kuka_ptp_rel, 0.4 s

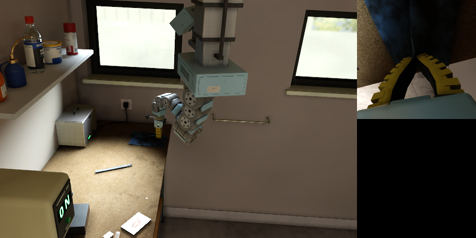R joints -39 9 32 21 60 -38 -40, 644 89 51, 1 -1 -100, 95 -32 1, 0. Torso joints 378. Base. Camera -1181 421 1085, 87 -22 -44, -23 -97 4

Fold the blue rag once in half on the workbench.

PTP_REL {A1 9.54, A2 -1.74, A3 -1.41, A4 4.41, A5 4.63, A6 -0.91, A7 7.90}
GRIP(0.0)
SET_torso({t1 1.6})
